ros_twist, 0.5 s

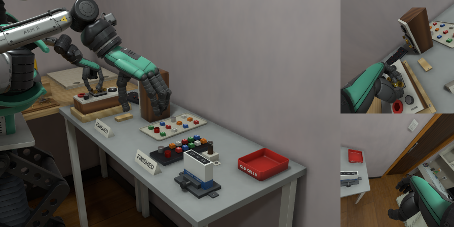R 261 -479 343, 1 -1 -100, 77 -63 1, 60, tips 15 9 124, 21 84 125, 4 84 125, -12 85 122, -27 87 109. L 392 337 129, -1 -1 -100, -99 -13 1, 23, tips 15 -27 124, 23 -66 125, 6 -66 125, -10 -41 66, -21 -39 60. Base. Camera -43 -1186 645, 43 82 -39, 88 -47 -3

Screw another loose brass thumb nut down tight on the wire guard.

right_twist: {linear: {x: 0.000, y: 0.000, z: 0.000}, angular: {x: 0.00, y: 0.00, z: 0.00}}
right_gripper: {position: 0.060}
right_thumb: {thumb_x: 0.000, thumb_y: 0.000, thumb_z: 0.000}
right_index: {index_x: 0.000, index_y: 0.000, index_z: 0.000}
right_middle: {middle_x: 0.000, middle_y: 0.000, middle_z: 0.000}
right_ring: {ring_x: 0.000, ring_y: 0.000, ring_z: 0.000}
right_little: {little_x: 0.000, little_y: 0.000, little_z: 0.000}
left_twist: {linear: {x: 0.002, y: 0.001, z: 0.001}, angular: {x: 0.02, y: 0.00, z: 1.97}}
left_gripper: {position: 0.024}
left_thumb: {thumb_x: 0.000, thumb_y: 0.000, thumb_z: 0.000}
left_index: {index_x: 0.000, index_y: 0.000, index_z: 0.000}
left_middle: {middle_x: 0.000, middle_y: 0.000, middle_z: 0.000}
left_ring: {ring_x: 0.000, ring_y: 0.000, ring_z: 0.000}
left_little: {little_x: 0.000, little_y: 0.000, little_z: 0.000}
cmd_vel: {linear: {x: 0.000, y: 0.000}, angular: {z: 0.000}}
